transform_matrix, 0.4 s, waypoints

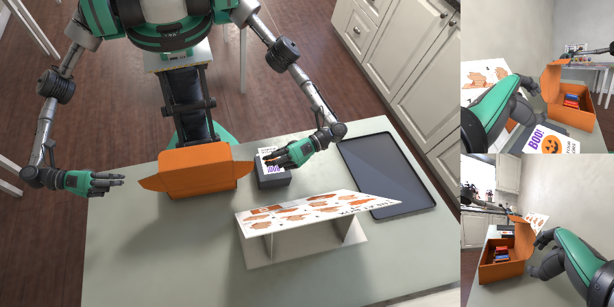R 527 -258 192, -14 73 -67, 57 61 54, 46, tips 15 16 124, 24 78 126, 6 77 125, -10 40 66, -21 39 59. L 555 248 171, -26 -72 -65, -59 65 -48, 46, tips 15 -16 124, 24 -77 125, 6 -77 125, -10 -40 66, -21 -39 59. Base. Camera 961 46 927, -51 8 -86, 21 98 -4
right matrix: -0.810 0.570 -0.139 0.527 0.309 0.615 0.726 -0.258 0.499 0.545 -0.674 0.192; gripper: 0.046; thumb: 0.015 0.016 0.124; index: 0.024 0.078 0.126; middle: 0.006 0.077 0.125; ring: -0.010 0.040 0.066; little: -0.021 0.039 0.059
left matrix: -0.762 -0.592 -0.261 0.555 -0.258 0.648 -0.716 0.248 0.593 -0.479 -0.647 0.171; gripper: 0.046; thumb: 0.015 -0.016 0.124; index: 0.024 -0.077 0.125; middle: 0.006 -0.077 0.125; ring: -0.010 -0.040 0.066; little: -0.021 -0.039 0.059
base: 0.000 0.000 0.000

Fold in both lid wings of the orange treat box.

right matrix: -0.754 0.628 -0.192 0.537 0.301 0.590 0.749 -0.254 0.584 0.507 -0.634 0.168; thumb: 0.014 0.016 0.124; middle: 0.006 0.076 0.125; ring: -0.010 0.041 0.065; little: -0.021 0.040 0.059
left matrix: -0.761 -0.593 -0.263 0.555 -0.258 0.649 -0.716 0.248 0.595 -0.477 -0.647 0.171; little: -0.021 -0.040 0.059
